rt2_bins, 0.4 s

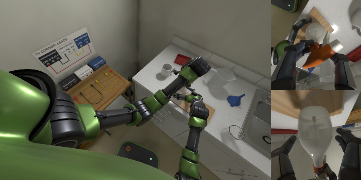R 600 -125 85, 61 61 -51, -70 71 1, 108, tips 0 -63 145, 12 62 147, -12 62 147. L 605 -113 173, 4 -12 -99, 95 31 0, 16, tips 0 17 144, 12 -13 145, -12 -20 145. Base. Camera 97 24 773, 48 20 -85, 37 -93 0

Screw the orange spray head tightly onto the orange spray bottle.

0 128 130 128 127 126 60 36 128 128 128 128 128 128 128 128 128 126 128 128 128 128 212 252 128 128 128 128 128 128 128 128 128 128 128 128
